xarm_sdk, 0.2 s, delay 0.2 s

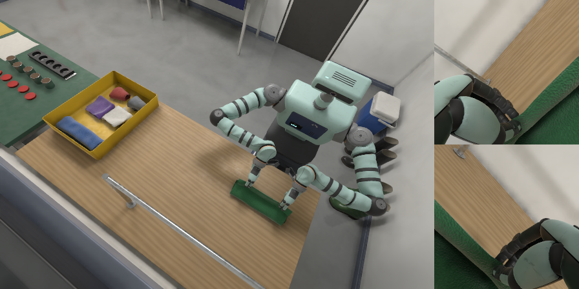R 504 -93 885, 20 0 -98, 98 -1 20, 0, tips 13 36 102, 17 49 105, 3 49 104. L 506 89 887, 20 0 -98, -98 1 -20, 1, tips 14 -36 102, 18 -49 104, 4 -49 104. Base. Camera 940 -118 1832, -48 -21 -85, -53 84 10
right.set_servo_cartesian([504.5, -92.7, 885.1, 168.4, -0.1, 89.5])
right.set_gripper_position(5)
right.move_thumb(13.3, 36.0, 102.5)
right.move_index(17.5, 49.3, 104.7)
right.move_middle(3.3, 48.8, 103.6)
left.set_servo_cartesian([506.1, 88.5, 886.6, -168.4, 0.1, -90.9])
left.set_gripper_position(7)
left.move_thumb(14.2, -36.0, 102.2)
left.move_index(18.1, -49.5, 104.4)
left.move_middle(3.7, -49.0, 103.7)
base.move(0.0, 0.0, 0.0)

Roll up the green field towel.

right.set_servo_cartesian([480.4, -92.1, 854.9, 164.1, 0.2, 89.5])
right.set_gripper_position(0)
right.move_thumb(14.3, 44.9, 98.8)
right.move_index(17.6, 41.1, 101.4)
right.move_middle(3.5, 47.2, 102.8)
left.set_servo_cartesian([481.7, 89.1, 856.0, -164.2, 0.1, -90.6])
left.set_gripper_position(0)
left.move_thumb(14.7, -45.3, 98.3)
left.move_index(17.2, -40.9, 101.4)
left.move_middle(3.8, -47.5, 103.0)
